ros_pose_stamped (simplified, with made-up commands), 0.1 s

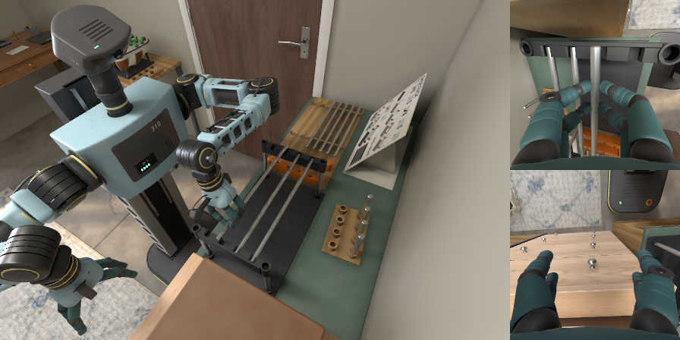R 302 -342 254, 0 0 -100, 0 100 0, 112, tips 19 -66 131, 19 66 131, -19 66 131, -19 -66 131. L 419 -30 231, 26 0 -97, -96 -6 -26, 6, tips 19 11 130, 19 -11 130, -19 -11 131, -19 11 131. Base. Camera 707 -274 835, -41 52 -75, 83 55 -7
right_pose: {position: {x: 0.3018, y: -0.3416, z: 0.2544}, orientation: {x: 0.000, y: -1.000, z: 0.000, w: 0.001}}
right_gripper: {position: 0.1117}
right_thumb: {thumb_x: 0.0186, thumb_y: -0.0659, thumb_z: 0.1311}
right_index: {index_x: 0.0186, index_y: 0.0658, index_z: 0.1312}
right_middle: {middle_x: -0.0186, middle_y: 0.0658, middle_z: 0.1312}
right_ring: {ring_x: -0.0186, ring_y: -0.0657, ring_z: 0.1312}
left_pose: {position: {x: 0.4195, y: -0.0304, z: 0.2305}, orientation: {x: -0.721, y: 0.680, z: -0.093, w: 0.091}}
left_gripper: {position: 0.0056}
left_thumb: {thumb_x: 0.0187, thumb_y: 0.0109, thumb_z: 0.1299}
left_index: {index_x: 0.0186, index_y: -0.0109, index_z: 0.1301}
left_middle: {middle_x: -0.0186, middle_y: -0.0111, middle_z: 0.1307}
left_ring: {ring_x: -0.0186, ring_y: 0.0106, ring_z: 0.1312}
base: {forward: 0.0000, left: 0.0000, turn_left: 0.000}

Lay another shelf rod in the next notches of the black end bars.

right_pose: {position: {x: 0.3018, y: -0.3414, z: 0.2545}, orientation: {x: 0.000, y: -1.000, z: 0.001, w: 0.000}}
right_thumb: {thumb_x: 0.0186, thumb_y: -0.0658, thumb_z: 0.1312}
right_index: {index_x: 0.0186, index_y: 0.0657, index_z: 0.1312}
right_middle: {middle_x: -0.0186, middle_y: 0.0657, middle_z: 0.1312}
left_pose: {position: {x: 0.4191, y: -0.0310, z: 0.2260}, orientation: {x: -0.721, y: 0.680, z: -0.092, w: 0.092}}
left_gripper: {position: 0.0000}
left_thumb: {thumb_x: 0.0188, thumb_y: -0.0003, thumb_z: 0.1249}
left_index: {index_x: 0.0186, index_y: 0.0094, index_z: 0.1197}
left_middle: {middle_x: -0.0186, middle_y: 0.0106, middle_z: 0.1191}
left_ring: {ring_x: -0.0186, ring_y: -0.0124, ring_z: 0.1191}
base: {forward: 0.0001, left: -0.0001, turn_left: 0.000}
